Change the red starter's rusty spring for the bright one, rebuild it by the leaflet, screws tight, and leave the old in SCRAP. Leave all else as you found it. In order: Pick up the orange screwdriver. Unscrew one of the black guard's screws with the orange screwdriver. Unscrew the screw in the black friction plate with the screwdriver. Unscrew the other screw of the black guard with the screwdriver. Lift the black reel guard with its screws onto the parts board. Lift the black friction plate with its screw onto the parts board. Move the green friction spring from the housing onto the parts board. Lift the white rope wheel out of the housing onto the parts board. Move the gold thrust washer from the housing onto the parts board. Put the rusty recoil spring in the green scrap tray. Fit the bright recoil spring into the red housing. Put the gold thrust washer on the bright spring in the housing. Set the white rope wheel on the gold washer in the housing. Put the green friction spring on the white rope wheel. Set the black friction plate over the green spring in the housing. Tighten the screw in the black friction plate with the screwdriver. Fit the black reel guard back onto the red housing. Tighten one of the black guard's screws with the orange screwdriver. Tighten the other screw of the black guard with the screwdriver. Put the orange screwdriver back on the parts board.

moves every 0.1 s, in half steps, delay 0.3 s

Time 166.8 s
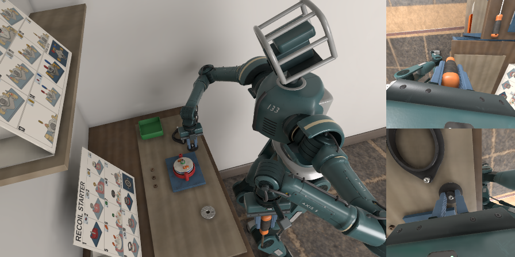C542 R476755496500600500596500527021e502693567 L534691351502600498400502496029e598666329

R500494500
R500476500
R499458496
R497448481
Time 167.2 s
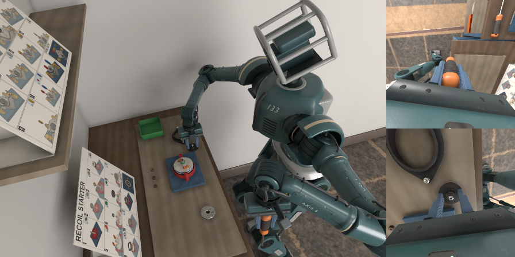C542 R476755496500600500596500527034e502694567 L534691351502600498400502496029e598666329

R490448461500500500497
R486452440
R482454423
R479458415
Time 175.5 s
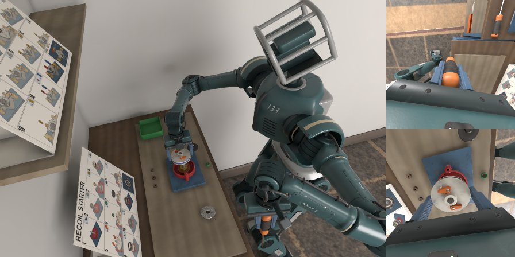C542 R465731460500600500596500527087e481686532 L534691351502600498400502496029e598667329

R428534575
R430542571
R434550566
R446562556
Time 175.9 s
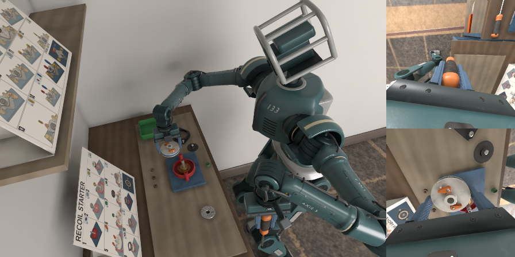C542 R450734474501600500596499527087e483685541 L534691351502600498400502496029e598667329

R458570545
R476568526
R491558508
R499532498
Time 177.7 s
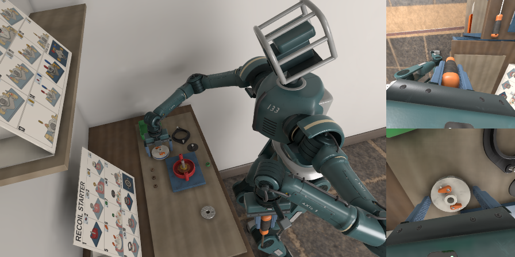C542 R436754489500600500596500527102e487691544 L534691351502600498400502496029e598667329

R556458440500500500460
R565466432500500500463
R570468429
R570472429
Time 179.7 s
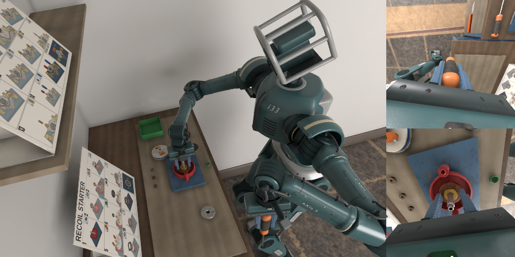C542 R467748457500600500596500527042e483693531 L534691351502600498400502496029e598667329

hold
R500500500
hold
R500500500500500500494
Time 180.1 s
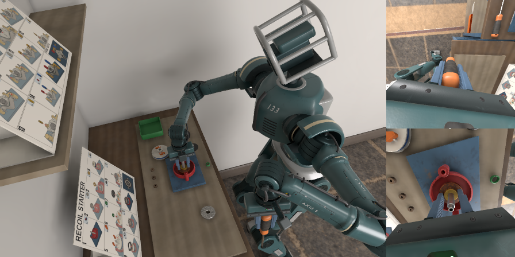C542 R467748457500600500596500527032e483694531 L534691351502600498400502496029e598667329

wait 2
R500474500
R500446500
R500426500
R501426504
R494446523
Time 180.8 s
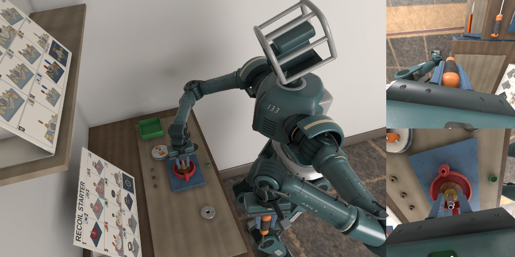C542 R467745457500600500596500527031e483693531 L534691351502600498400502496029e598667329

R488476547
R482506573
R477528588
R477544591
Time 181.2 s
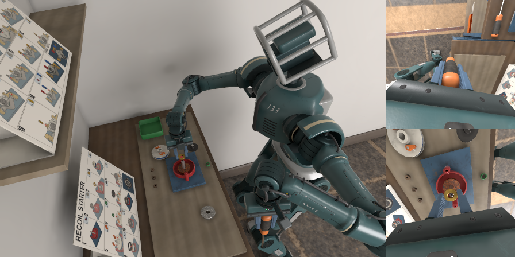C542 R466732460500600500596500527031e482687533 L534691351502600498400502496029e598667329

R478556585
R481568576
R485576561
R490572536
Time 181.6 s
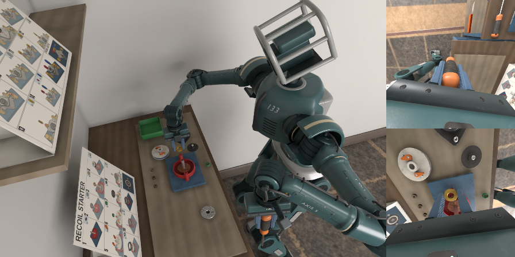C542 R461738478500600500596500527031e487687547 L534691351502600498400502496029e598667329

R496560515
R499532503
R500512500
hold
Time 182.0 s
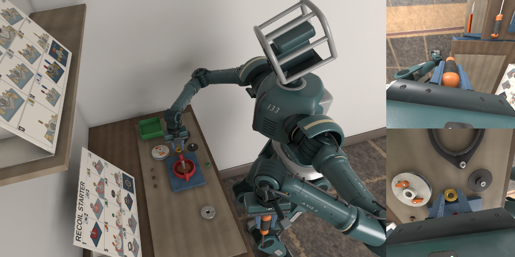C542 R459753489500600500596500527031e493691556 L534691351502600498400502496029e598667329

hold
R500500500500500500511
hold
hold
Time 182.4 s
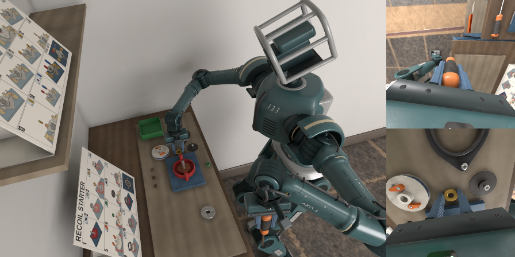C542 R459756489500600500596500527031e493693556 L534691351502600498400502496029e598666329

hold
R500498500500500500524
R500486500
R499470498
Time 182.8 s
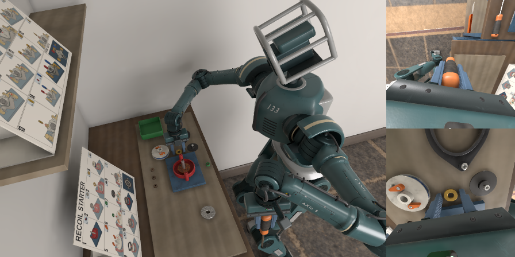C542 R459756489500600500596500527042e493693556 L534691351502600498400502496029e598667329

R500460500
R501456497
R505450479
R511446456
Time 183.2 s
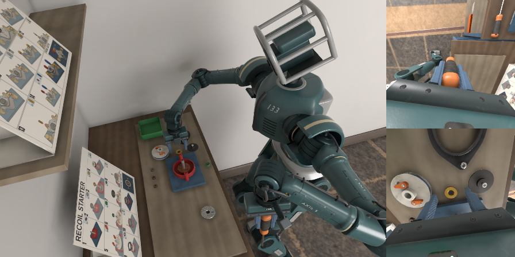C542 R459752489500600500596500527066e493692556 L534691351502600498400502496029e598667329

R517448433
R522454418500500500500
R523460409
R525466408
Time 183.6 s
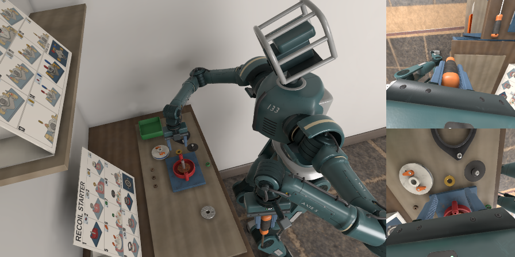C542 R460741483500600500596500527066e490689554 L534691351502600498400502496029e598667329

R522478418
R517490433
R510498464
R504500488
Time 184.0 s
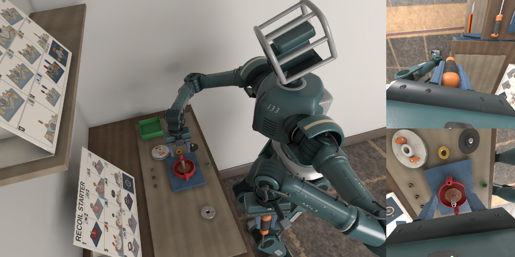C542 R465733464500600500596500527066e484687539 L534691351502600498400502496029e597667329

hold
hold
R498524501
R498548501
R498566501
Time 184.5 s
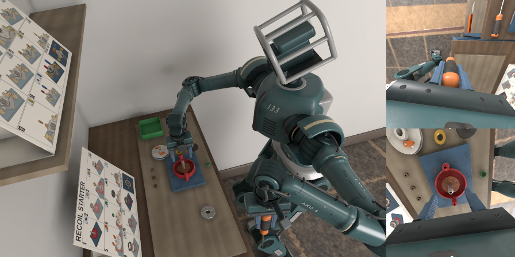C542 R467733457500600500596500527066e481687531 L534691351502600498400502496029e598667329

R500566500
R501560502
R500542500
R500522500
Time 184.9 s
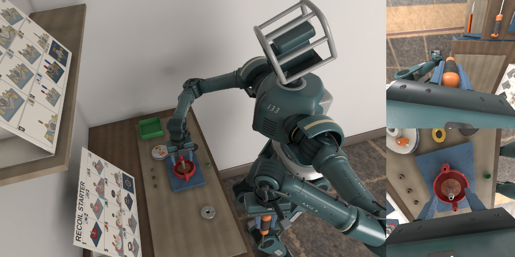C542 R467741457500600500596500527066e482691531 L534691351502600498400502496029e598667329

hold
hold
R500500500500500500484
hold
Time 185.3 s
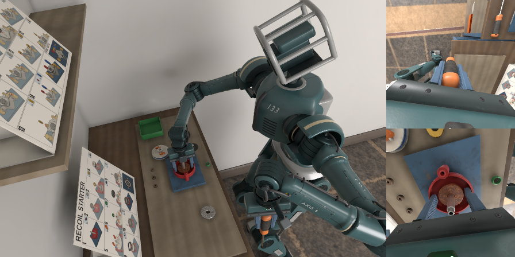C542 R467750457500600500596500527066e484695531 L534691351502600498400502496029e598667329

hold
hold
hold
R500498500500500500492
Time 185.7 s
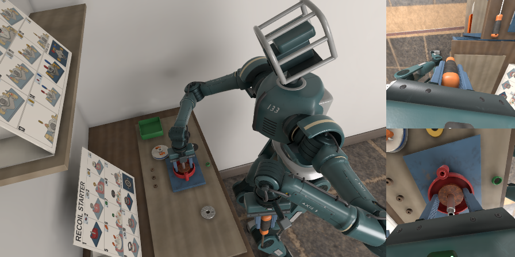C542 R467750457500600500596500527058e484695531 L534691351502600498400502496029e598667329

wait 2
R500500500
R500494500
R500468500
R500438500
R500418500
R498414504
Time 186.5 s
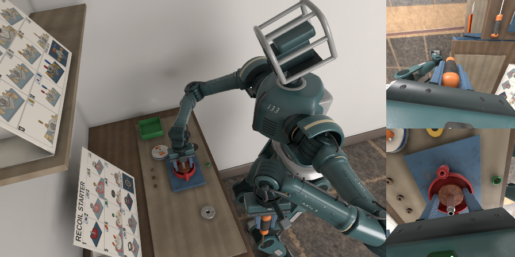C542 R467749457500600500596500527057e484695531 L534691351502600498400502496029e598667329

R486430522
R473456545
R457480572
R443494591
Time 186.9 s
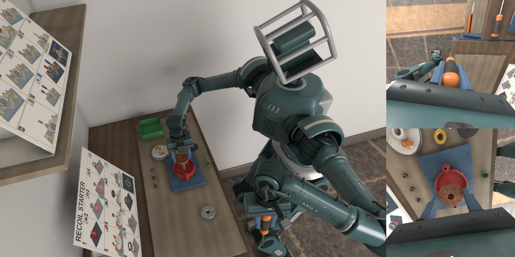C542 R467735458500600500596500527057e482688531 L534691351502600498400502496029e598667329

R439506599
R439510599500502500500
R440514596
R438516598
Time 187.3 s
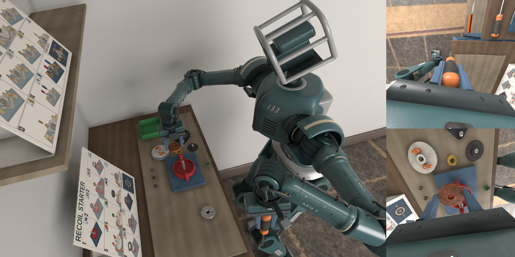C542 R456729474500600500596500527057e484684542 L534691351502600498400502496029e598667329

R441518598
R442520597
R442522597
R441524595
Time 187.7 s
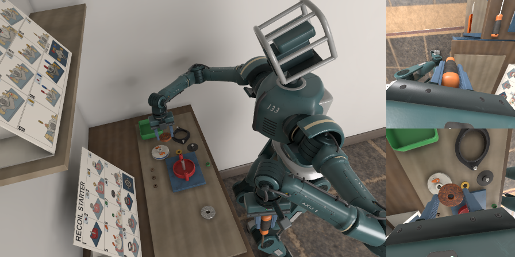C542 R444732494500600500597500526057e489683554 L534691351502600498400502496029e598667329

R440526596
R442528592
R450528582501502502500
R458528567
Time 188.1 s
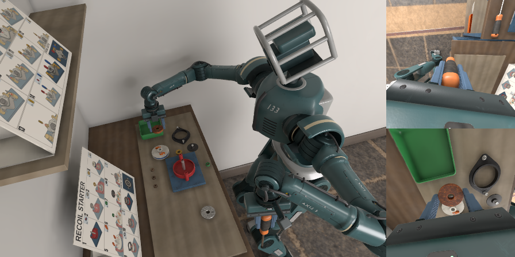C542 R431737515500600500597500526057e492683559 L534691351502600498400502496029e598667329

R475518538
hold
hold
hold
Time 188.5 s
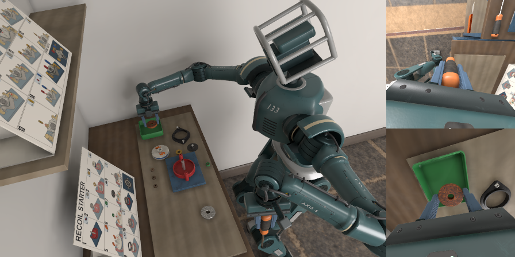C542 R422743530500600500597500525057e492684558 L534691351502600498400502496029e598667329

R498524497500498500500
R497548492500496500500
R499558491
R498546494
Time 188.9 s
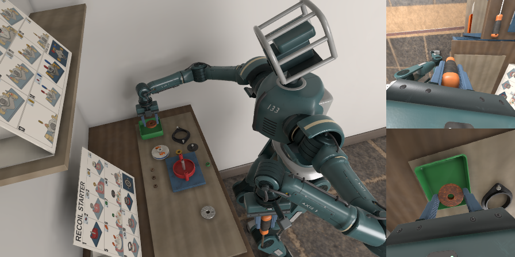C542 R421744532500600500597500525057e492684558 L534691351502600498400502496029e598667329

R500526500
hold
R500500500
hold
